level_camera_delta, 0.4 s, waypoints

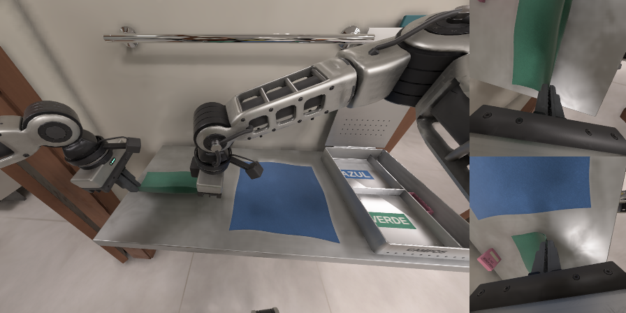R -56 323 262, -11 97 20, -5 20 -98, 3. L -268 323 273, 13 97 19, -5 20 -98, 3. Base. Head -6 39. Camera 370, 0 63 78, 100 0 0

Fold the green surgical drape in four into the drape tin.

R498524461499500500528 L498524460498500500527 B500500500 E500500
